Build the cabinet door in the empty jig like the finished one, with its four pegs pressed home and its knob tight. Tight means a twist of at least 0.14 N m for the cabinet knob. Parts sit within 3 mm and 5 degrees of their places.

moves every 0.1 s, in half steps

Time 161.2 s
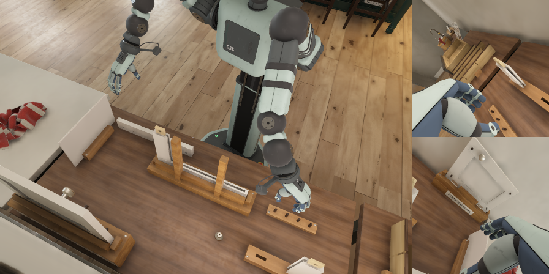C555 R442669422501600500437501423080t513490603i518589604m503590605r489590602e451592504 L570680317492600500414493550037t512485604i517436605m503435605r489435602e557589392

L551506416494568499500
L549506420494566497500
L546506424494566497500
L540506429494568497500
L535506438494568497500
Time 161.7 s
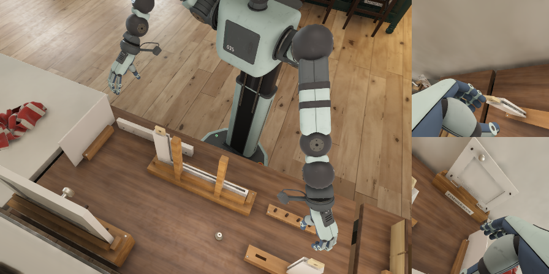C555 R442669422501600500437501423080t513490603i518589604m503590605r489590602e451592504 L581682297494600500459498591037t512485604i517436605m503435605r489435602e569593381

L530508448496568496500
L525510455498568496500
L520512464498568496500
L517514472498568496500
L510516481498566496500
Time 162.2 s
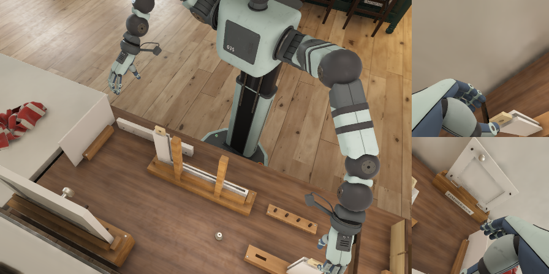C555 R442669422501600501437501423080t513490603i518589604m503590605r489590602e451592504 L586685286497600500514500599037t512485604i517436605m503435605r489435602e586602371

L507520489500562496500
L504530498500546496500
L502538502500528498500
L498540502
L498534502
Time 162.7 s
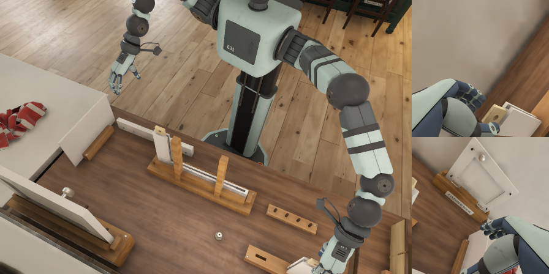C555 R442669422501600501437501423080t513490603i518589604m503590605r489590602e451592504 L587695284500600501548499588037t512485604i517436605m503435605r489435602e595614366

L498520504
hold
hold
hold
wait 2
L498496502
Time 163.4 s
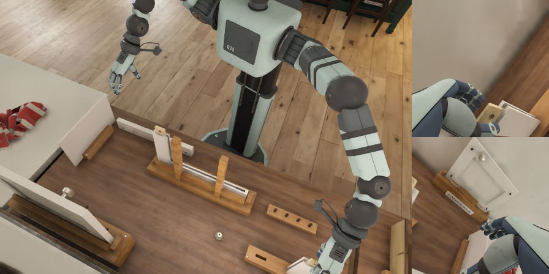C555 R442669422501600501437501423080t513490603i518589604m503590605r489590602e451592504 L587696284500600501548500588037t512485604i517436605m503435605r489435602e595615365

L496496502
hold
hold
hold
L501508506t500496500i500503500m500504500r500503500
L501520506498502500500t500495500i500504500m500505500r500505500
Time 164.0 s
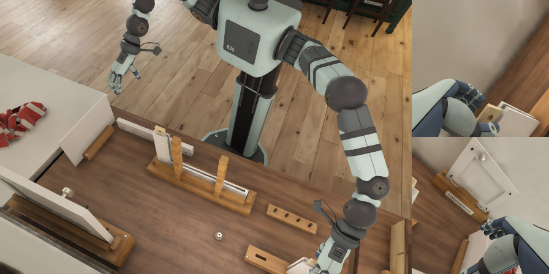C555 R442669422501600501437501423080t513490603i518589604m503590605r489590602e451592504 L587698284500600501548500588034t512484604i517437605m503437605r489436602e594616365

L503528506i500504500m500505500r500505500
L500528504t500496500i500504500m500505500r500505500
L500526504t500496500i500504500m500505500r500505500
L500524502i500504500m500505500r500505500
L500520504t500496500i500504500m500505500r500505500
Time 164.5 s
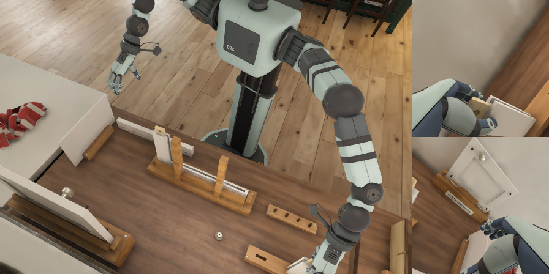C555 R442669422501600501437501423080t513490603i518589604m503590605r489590602e451592504 L587705284500600500549500587021t512478604i517443605m503445605r489444602e595621364

L500516504t500496500i500504500m500505500r500505500
L500508504t500496500i500504500m500505500r500505500
Lt500501500i500504500m500501499r500505500
Lt501492498i500503499m500503498r500504500
Lt503474490i500512496m501507497
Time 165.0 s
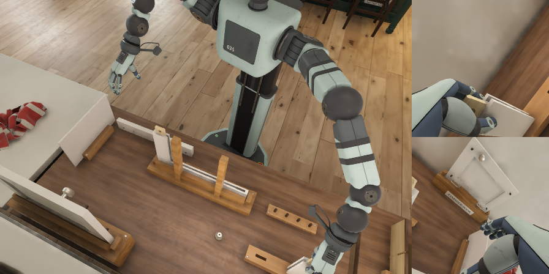C555 R442669422501600501437501423080t513490603i518589604m503590605r489590602e451592504 L587707285500600500549500587017t513478605i517447605m503448605r489450602e595622363

Lt505460478i499520491m501512495r501506498
Lt506458474i499523489m501513494r501508497
Lt505459475i501524488m500515493
hold
L500494502
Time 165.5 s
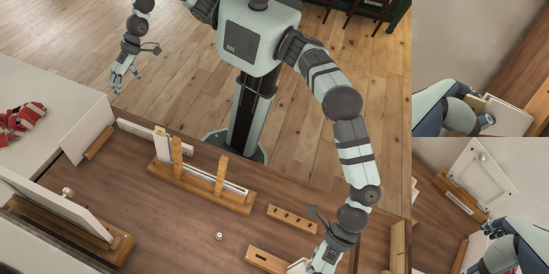C555 R442669422501600501437501423080t513490603i518589604m503590605r489590602e451592504 L587707285500600500549500587013t514474604i516448605m502449605r489451603e595622363

L500480502i500523489m502514494
L498462502
L498446504
L497442508
L488446515500496500500
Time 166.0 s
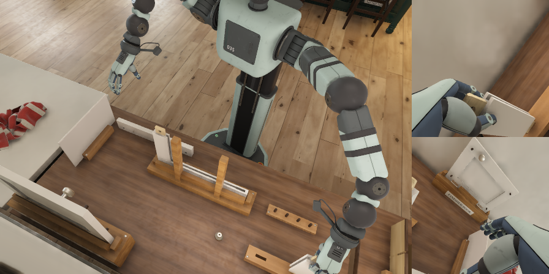C555 R442668422501600501437501423080t513490603i518589604m503590605r489590602e451592504 L587698285500600500549500587013t515474604i519448605m503450605r489451602e595616365

L477452525500494500500
L464468538500494500500
L455482549500496500500e448454522
L446490556500496500500
L439494563
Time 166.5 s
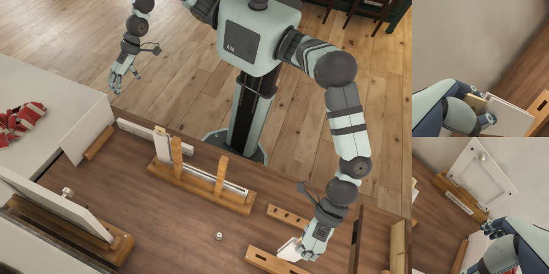C555 R442669422501600501437501423080t513490603i518589604m503590605r489590602e451592504 L575691296499600500544501590013t515474604i519448605m503450605r489451602e584602371

L431498570500498500500t502459475r501508497
L428498574500498500500
L425496583
L423490589
L430482596
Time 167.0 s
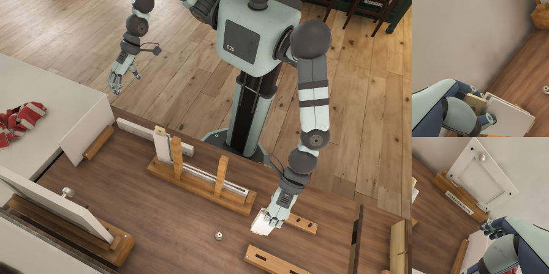C555 R442669422501600501437501423080t513490603i518589604m503590605r489590602e451592504 L556690317500600500543501590013t515475604i519448605m503450605r489451603e568591383

L437474602
L447462606500502500500
L460454609
L476448609502504502500
L488450606502506502500
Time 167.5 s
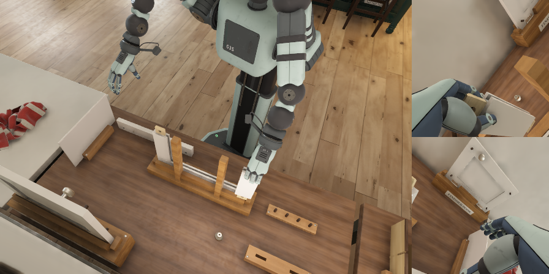C555 R441669422501600501437501423080t513490603i518589604m503590605r489590602e451592504 L545680346499600500545501589013t515475604i519448605m503450605r489451603e558578407

L497470581502508500500t501459475r501509496e494476573
L500496552502508500500e492494535
L500510522e494502503
L500514502500502500500
L502514496
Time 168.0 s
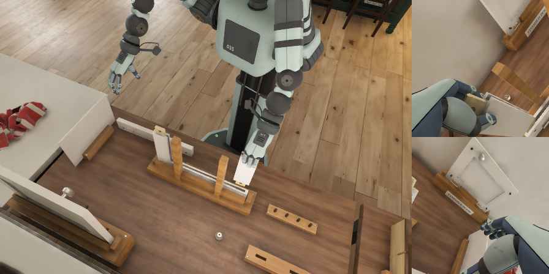C555 R441669422501600501437501423080t513490603i518589604m503590605r489590602e451592504 L545680355500600500549500587013t515475604i519448605m503450605r489452602e557575416

L502512498
L502506500
hold
hold
hold
Lt500459475
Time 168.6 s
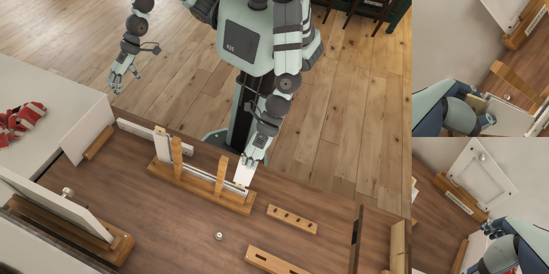C555 R442669422501600500437501423080t513490603i518589604m503590605r489590602e451592504 L545681355500600500549500587013t515475604i519448605m503450605r489452602e557576414

hold
L504498500
L506500499
hold
hold
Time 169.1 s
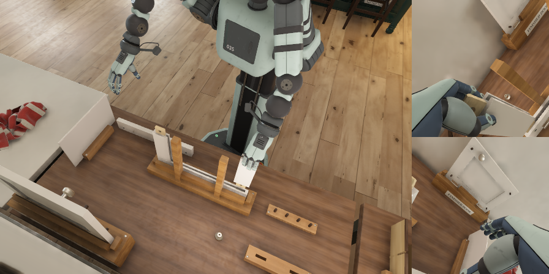C555 R442669422501600501437501423080t513490603i518589604m503590605r489590602e451592504 L545681354500600500549500587013t514475604i519448605m503450605r489451602e557576414

hold
L502504500500502500500
L504510498
L503512494498504498500
L503512494498504498500
L504508498
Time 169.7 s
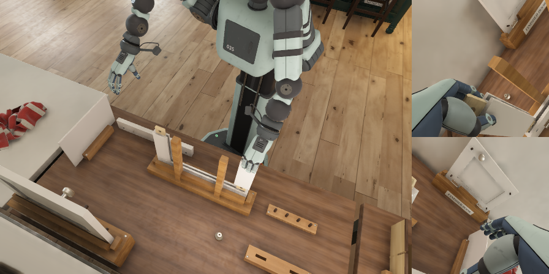C555 R442669422501600500437501423080t513490603i518589604m503590605r489590602e451592504 L545684353501600499551500586013t514475604i519448605m503450605r489451603e556578410

hold
hold
Lt500459475r502510495
hold
L500502502500502500500
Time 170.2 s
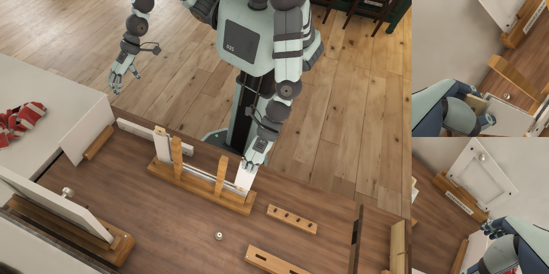C555 R442669422501600500437501423080t513490603i518589604m503590605r489590602e451592504 L545684353501600499552500586013t514475604i519448605m503450605r490451602e557578410

L500506502r500509496
L500510502
L502514502
L502518502
L502522502i497523488r501510495
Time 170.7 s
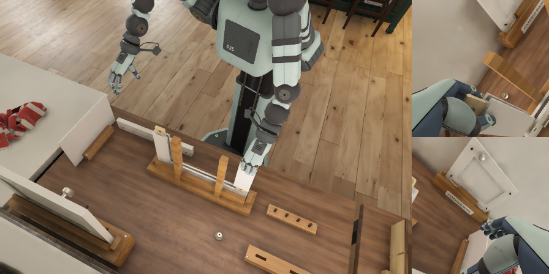C555 R442669422501600500437501423080t513490603i518589604m503590605r489590602e451592504 L545688353501600499552500585013t513475604i519448605m503449605r489451602e555580407

L502524502
L502522502
L502518502
L502512502
L502506502
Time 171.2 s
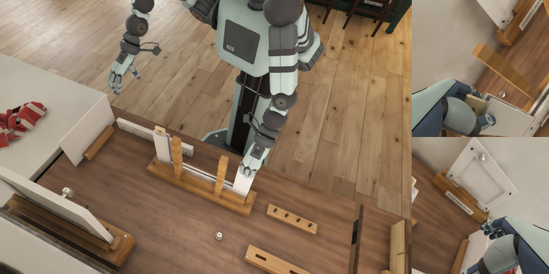C555 R442669422501600501437501423080t513490603i518589604m503590605r489590602e451592504 L545694353501600499552500585013t513475604i518448605m503450605r489451602e554583403

hold
hold
R486506498500510500500t500502501i500498501m500498500r500498500 Lt500468485i498518493m501511495r502507497
R465518494502522500500t500505501i500495501m500495500r500495500 Lt499488496i499506498m501504498r501503499
R442532488504536500500t500508501i500492501m500492500r500492500 L502500500t500501500i501500500m500499500r499500500
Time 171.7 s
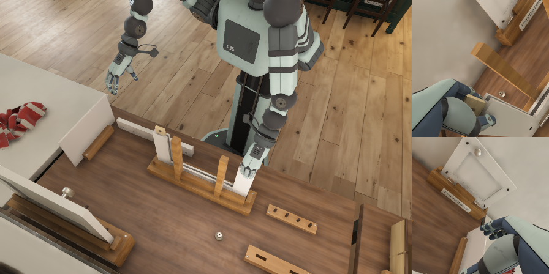C555 R438670422501600501431502427080t513492604i518587605m503588605r490587602e450592501 L545694354500600499552500585014t513475604i516448605m503449605r490451602e554583403

R426542484506546499500t500510500i500491500m500490500r500490500 Li502499500r499499500
R422546485504550500500t500510500i500490500m500489500r500489500 Li501499500m500499500r500499500
R424546486502550502500t500511500i500490500m500489500r500489500 L502496500t500500499i501499500m500499500r500498500
R428544490502548502500t500511500i500489500m500489500r500489500 L504480502t500502500i501497500m500497500r500496500
R435540493502544502500t500511500i500489500m500489500r500489500 L504462504t499506500i501493500m500493500r500491500
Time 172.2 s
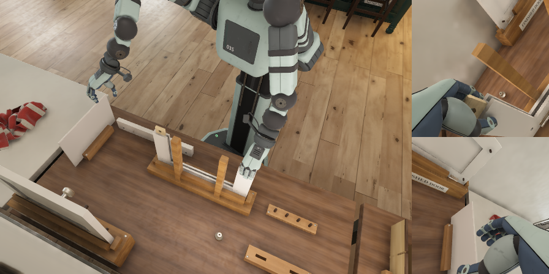C555 R418683418503600504407504464051t513508604i518571605m503571605r490571602e450598482 L545692353501600499552500585020t513478604i518445605m503447606r489448602e554582404

R437534497500540504500t500501500i500499500m500498500r500495500 L502446504t499508500i500489500m500490500r500490500
R439530499498538504500t501512498i500494499m500497499r500495500 L500436504502502500500t500506500r500491500
R443528498498534504500t500499500i500498500m500498500r500499500 L500434502502504500500t500503500i499496500
R447526498498530504500t500502500i500495500m500495500r500497500 L502438496502510500500i499500500
R451524497498528504500t499501500m500496500 L499448474502526502500i499502500r501499500
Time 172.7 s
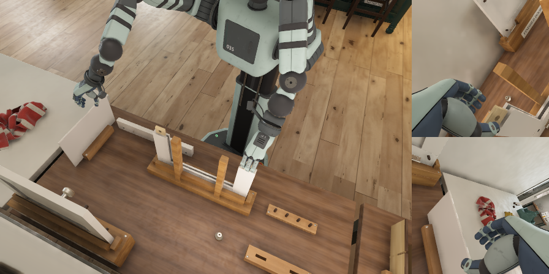C555 R401691417501600504400502497036t513515604i518563605m503564605r490564602e450608469 L545677353501600500555499583037t513485604i518435605m503437606r489437602e561574415

R455526497498528504500t501518496i500491498m500496499r500498500 L495456454504542504500t500499500
R461534496496528504500t500500501i500499500m500499500 L500464442504550502500
R470540497496526504500t500500501i500499500m500499500 L505470441502550502500
R482542502496518502500t499493502i500504501 L510470447500548502500
R494536505498510500500 L511468456498546500500
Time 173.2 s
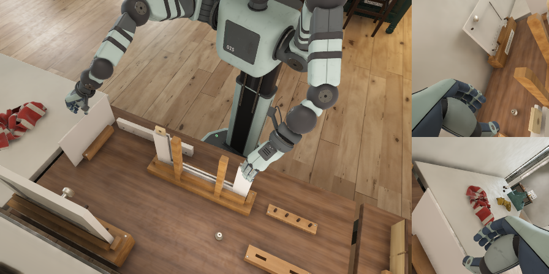C555 R392700416499600502402499519028t513519604i518559605m503561605r490562602e452622459 L544668340500600503582499557035t513485604i517437605m503437606r490437602e577574400

R501520506 L509472469498536500500
L506480479498524500500
L503490490498514500500
hold
L498498504500500500500
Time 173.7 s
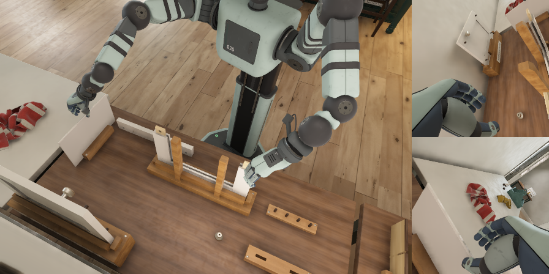C555 R391704416499600501402499521031t512517605i518561605m503561605r490562602e452624458 L546663333500600501594499534035t513484604i517437605m503437606r490437602e582577394

hold
hold
hold
R504498504
L498498504
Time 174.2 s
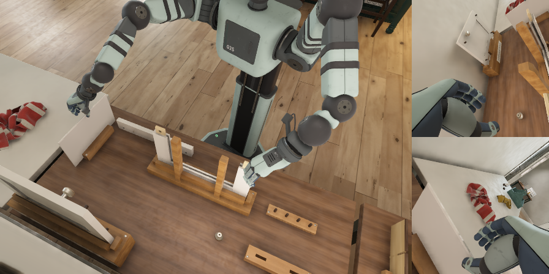C555 R392704416499600501402499521031t512517605i518561605m503561605r490562602e452624458 L545663334500600501594499535035t513484604i517437605m503437606r490437602e581577395

R503498506
hold
R502498504
hold
R502504502
R500514502498500502500
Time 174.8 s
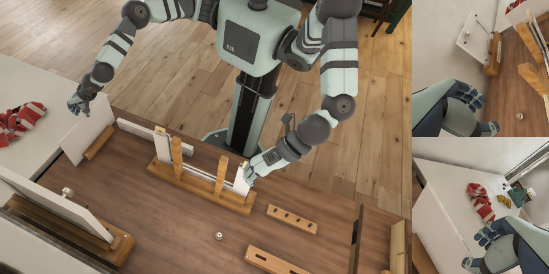C555 R392704416499600501402499521031t512517605i518561605m503561605r490562602e451623459 L545663334500600501594499535035t513484604i517437605m503437606r490437602e581577395

R500524502
R500528502
R500526502500498500500
R500524504
R500522504
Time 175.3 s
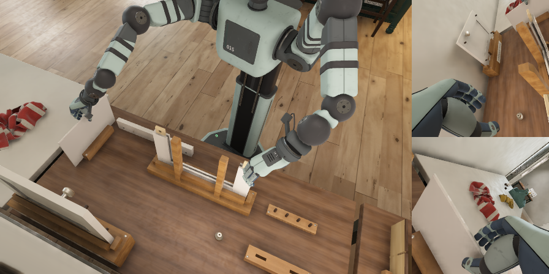C555 R391711416499600500402498520031t512517605i518561605m503561605r490562602e451628458 L545663334500600501594499535035t513484604i517437605m503437606r490437602e581577395

R502520504
R502512502
hold
hold
hold
Rt501514500i500491501m500490502r500488500
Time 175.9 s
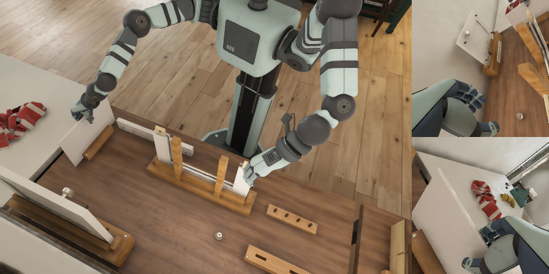C555 R391714416498600500402498520031t512517605i518561605m503561605r490562602e451630457 L545663334500600501594499535035t513484604i517437605m503437606r490437602e581577395

Rt503525496i500483496m500491502r499490501
Ri500482495m500490501r500489500
Ri499482493m500491499r500492499
Rt502515494i499483491
Rt503522490
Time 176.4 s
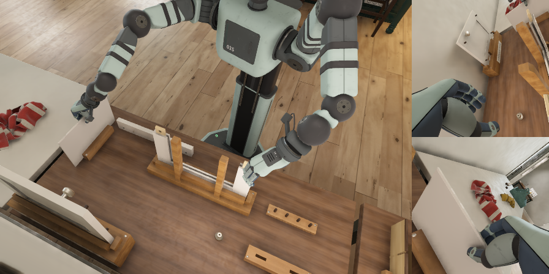C555 R391714416499600500402498520001t514533604i517548603m503547606r489547602e451630457 L545663334500600501594499535035t513484604i517437605m503437606r490437602e581577395

Rt504529485i500484492m500498499
Rt504531482m500498498
Rt504529483i501483492m500496497
Ri502481491m500494496
hold
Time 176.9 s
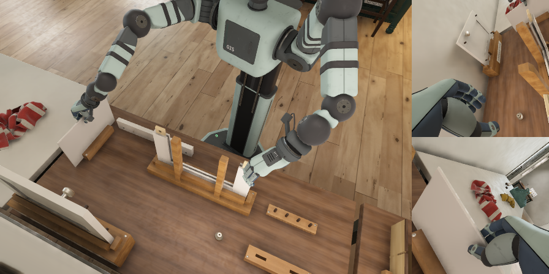C555 R391714416498600500402498520000t516537603i519550604m503548606r489546602e451630457 L545663334500600501594499535035t513484604i517437605m503437606r490437602e581577395

hold
R502480504
R502460504
R502446504
R502442504
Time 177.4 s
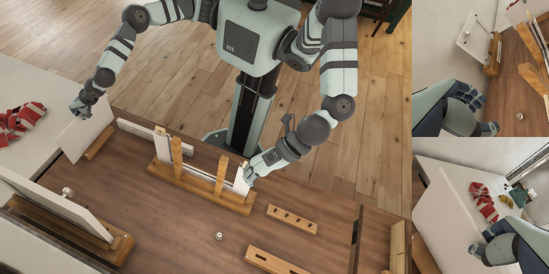C555 R391708416498600500402498520000t515537603i515550604m502548605r489546602e451626458 L545663334500600501594499535035t513484604i517437605m503437606r490437602e581577395

R506432503
R512420501500498500500
R526402497500494498500e508442517
R542386493500490498500e513432523
R555380490500484498500e525420523
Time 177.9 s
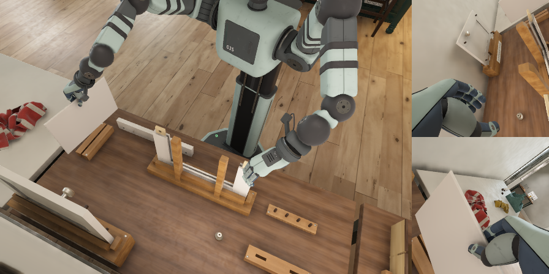C555 R396685415499600500401499516000t516538603i514550604m503547605r489546602e453610463 L545663334500600501594499535035t513484604i517437605m503437606r490437602e581577395

R565382487500480498500e536418518
R575388484500478498500e542422519
R582396481500476498500e550424519
R590404478500472500500e554432518
R596410477500470500500
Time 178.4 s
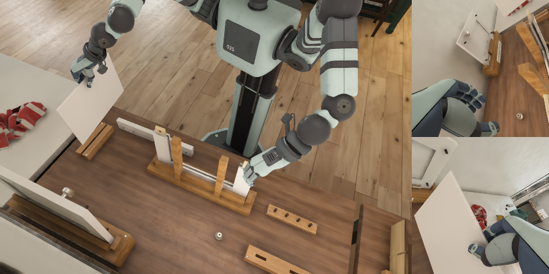C555 R416657409500600500400500495000t516538603i514550604m503547605r489546602e464588470 L545663334500600501594499535035t513484604i517437605m503437606r490437602e581577395

R604420474500468498500
R608428472500466498500
R614438471500464498500
R617446471500462498500
R621456470498460500500
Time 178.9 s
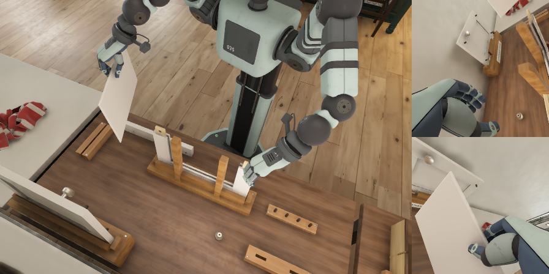C555 R445639401501600500407501464000t516538603i514550604m503547605r489546602e477577476 L545663334500600501594499535035t513484604i517437605m503437606r490437602e581577395

R624464472498460500500
R626474474500458500500e524488497
R628480474500458498500e519494492
R628488474498458498500
R628492474498456500500
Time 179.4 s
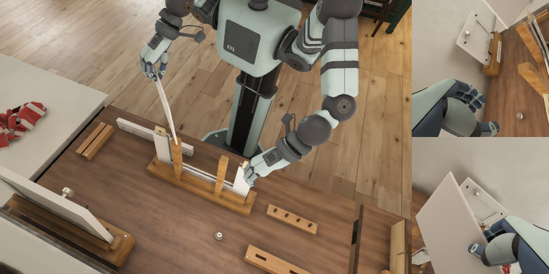C555 R479633393501600499427500431000t516538603i514550604m503547605r489546602e485573476 L545663334500600501594499535035t513484604i517437605m503437606r490437602e581577395

R628500476498456500500
R628508478498454500500
R622524476500448500500
R608540478500446500500
R570550482498456500500
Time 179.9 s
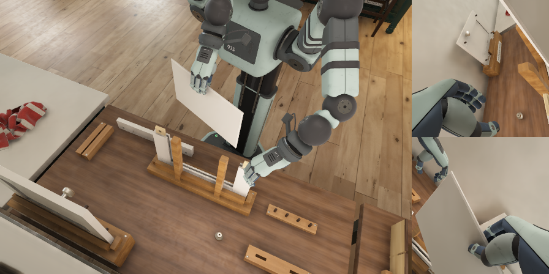C555 R512638385501600499465500406000t516538603i514550604m503547605r489546602e492574470 L545663334500600501594499535035t513484604i517437605m503437606r490437602e581577395

R531550489498470500500
R506536495500484500500
R498520500
R498514502
R500512502e490510487
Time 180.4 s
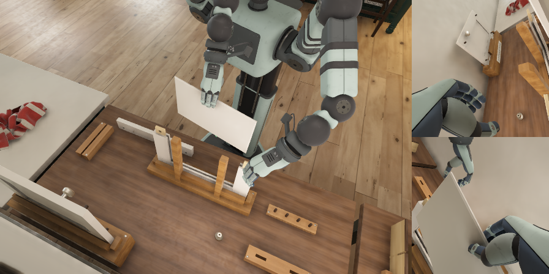C555 R516647383501600499479499402000t516538603i514550604m503547605r489546602e489577466 L545663334500600501594499535035t513484604i517437605m503437606r490437602e581577395

hold
R498500502
hold
hold
hold
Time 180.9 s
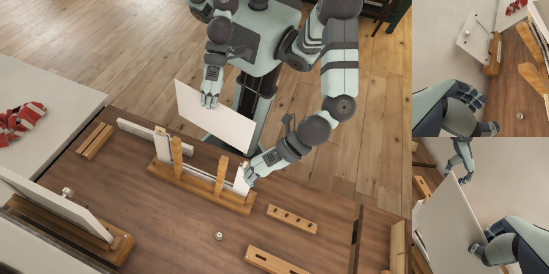C555 R516648382501600499479499402000t516538603i514550604m503547605r489546602e488578465 L545663334500600502594499535035t513484604i517437605m503437606r490437602e581577395

hold
hold
R498498504
hold
hold
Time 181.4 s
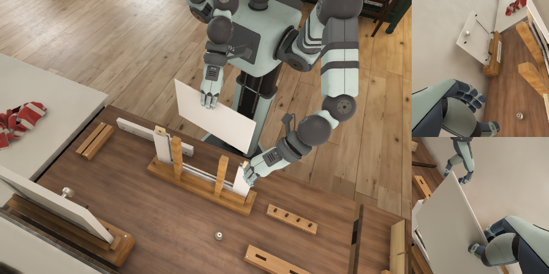C555 R516648383501600499479499402000t516538603i514550604m503547605r489546602e488577465 L545663334500600501594499535035t513484604i517437605m503437606r490437602e581577395

hold
R498498498498496500500
R495498492496492500500
R490498483496490502500
R485500475494486503500
